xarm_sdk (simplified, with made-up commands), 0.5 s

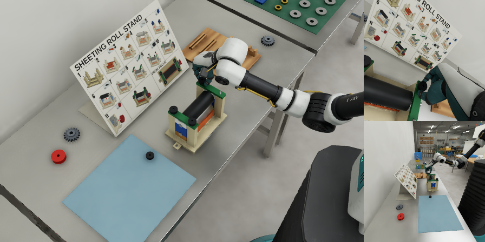R 519 -403 149, -1 1 -100, 87 -49 -1, 10, tips 16 30 124, 15 66 125, 7 45 63, -10 42 56, -22 41 51. Base. Camera 299 501 1233, 18 -54 -82, -95 -31 0
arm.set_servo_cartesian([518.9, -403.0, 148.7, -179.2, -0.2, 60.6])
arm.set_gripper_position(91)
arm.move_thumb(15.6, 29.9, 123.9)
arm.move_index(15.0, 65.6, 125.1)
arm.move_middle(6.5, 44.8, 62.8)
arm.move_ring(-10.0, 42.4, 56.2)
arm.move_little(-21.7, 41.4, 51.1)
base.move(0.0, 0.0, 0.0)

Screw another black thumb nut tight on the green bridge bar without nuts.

arm.set_servo_cartesian([519.6, -402.7, 149.7, -179.9, 0.2, -5.8])
arm.set_gripper_position(0)
arm.move_thumb(17.3, 42.6, 120.4)
arm.move_index(17.3, 52.5, 121.7)
arm.move_middle(6.5, 44.1, 63.5)
arm.move_ring(-10.1, 42.5, 56.0)
arm.move_little(-21.3, 41.3, 51.2)
base.move(0.2, 0.1, 0.0)
